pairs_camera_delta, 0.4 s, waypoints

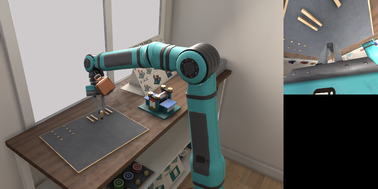R -197 74 1226, 12 99 -2, 97 -11 22, 18. Camera 740, 2 -88 -47

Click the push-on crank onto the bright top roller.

position x=+29 y=-47 z=+6 rotation rx=+7.9 ry=+34.4 rz=+18.1 grip=-18
